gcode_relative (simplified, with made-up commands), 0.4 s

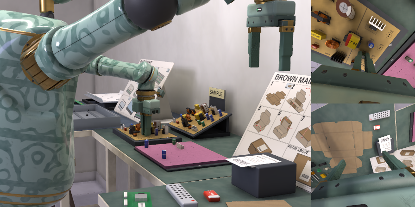R 508 -425 322, 0 0 -100, 0 100 0, 110. L 449 318 36, 0 0 -100, 36 -93 0, 10. Base. Camera 26 -1262 374, 28 95 -14, 96 -28 0

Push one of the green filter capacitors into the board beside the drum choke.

T2 G91 G1 X0.2 Y0.1 Z5.0 A0.0 B0.2 C0.0 S25.0
